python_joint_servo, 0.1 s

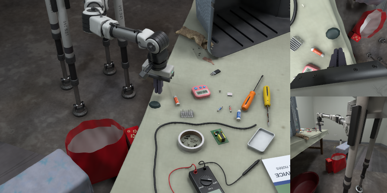R joints 29 106 -93 52 105 -98 -103, 897 -20 717, -1 1 -100, -79 -61 0, 3. Torso joints 300. Camera 1914 -557 1736, -67 31 -67, 46 89 -4
arm.servo_j([0.499, 1.858, -1.615, 0.906, 1.834, -1.716, -1.805])
arm.gripper.move(0.003)
torso.move(0.300)

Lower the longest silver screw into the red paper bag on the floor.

arm.servo_j([0.496, 1.863, -1.611, 0.899, 1.833, -1.725, -1.808])
arm.gripper.move(0.000)
